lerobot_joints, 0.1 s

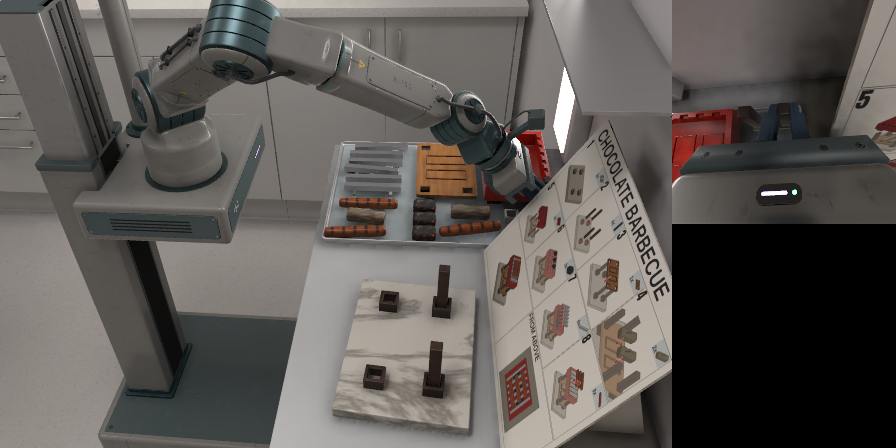R joints -129 -52 -126 97 -99 20 63, 739 -144 963, 72 0 -70, 0 -100 0, 15. Torso joints 523. Base. Camera 521 -1031 1637, -12 76 -63, 99 12 -5
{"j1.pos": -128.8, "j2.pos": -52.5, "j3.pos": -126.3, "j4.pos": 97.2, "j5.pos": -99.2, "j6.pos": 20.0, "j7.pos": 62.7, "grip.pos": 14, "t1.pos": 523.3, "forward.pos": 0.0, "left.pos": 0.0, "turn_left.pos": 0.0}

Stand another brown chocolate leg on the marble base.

{"j1.pos": -128.9, "j2.pos": -52.5, "j3.pos": -126.3, "j4.pos": 97.1, "j5.pos": -99.0, "j6.pos": 20.0, "j7.pos": 62.5, "grip.pos": 0, "t1.pos": 523.3, "forward.pos": 0.0, "left.pos": 0.0, "turn_left.pos": 0.0}
